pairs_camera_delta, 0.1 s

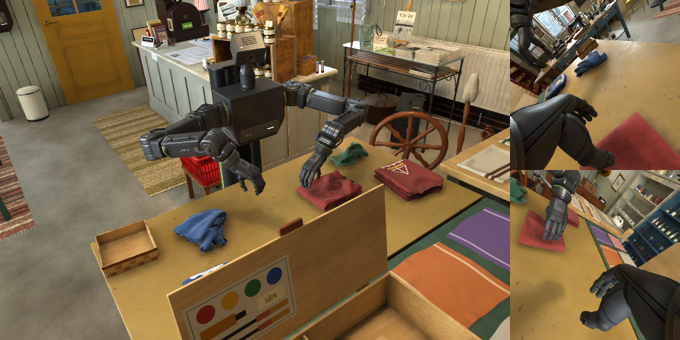R -10 61 1256, 11 85 52, 97 2 -24, 31, tips 13 17 104, 18 61 105, 3 62 105, -10 61 102, -23 63 92. L 212 39 1458, 9 85 53, 83 -36 43, 60, tips 12 -3 104, 17 -75 106, 3 -76 105, -11 -76 102, -23 -77 91. Base. Camera 888, -8 -85 -52

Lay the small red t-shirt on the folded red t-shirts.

R: position x=-32 y=+7 z=-10 rotation rx=+0.3 ry=+2.0 rz=+2.4 thumb thumb_x=+0 thumb_y=+0 thumb_z=+0 index index_x=+0 index_y=+0 index_z=+0 middle middle_x=+0 middle_y=+0 middle_z=+0 ring ring_x=+0 ring_y=+0 ring_z=+0 little little_x=-1 little_y=+0 little_z=+0 | L: position x=-5 y=+4 z=-6 rotation rx=-0.3 ry=-0.2 rz=+0.3 grip=+1 thumb thumb_x=+0 thumb_y=+0 thumb_z=+0 index index_x=+0 index_y=+0 index_z=+0 middle middle_x=+0 middle_y=+0 middle_z=+0 ring ring_x=+0 ring_y=+0 ring_z=+0 little little_x=+0 little_y=+0 little_z=+0
